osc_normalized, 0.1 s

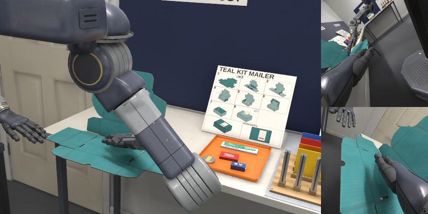R 371 -64 794, 5 29 -95, 52 81 28, 29, tips 55 104 74, 27 143 97, 4 153 103, -18 144 98, -40 122 85. L 269 280 794, -1 -30 -95, 0 95 -30, 29, tips 55 -104 74, 27 -144 97, 4 -151 105, -17 -145 97, -40 -123 85. Base. Camera -469 -616 1344, 85 41 -33, 45 -89 5

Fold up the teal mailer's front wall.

[0.030, 0.016, 0.057, -0.059, -0.010, 0.082, 0.40, 0.000, 0.000, 0.000, 0.000, 0.000, 0.000, 0.000, 0.000, 0.000, 0.000, 0.000, 0.000, 0.000, 0.000, 0.000, -0.027, 0.002, -0.015, 0.000, 0.000, 0.000, 0.40, 0.000, 0.000, 0.000, 0.000, 0.000, 0.000, 0.000, 0.000, 0.000, 0.000, 0.000, 0.000, 0.000, 0.000, 0.000, 0.000, 0.000, 0.000]
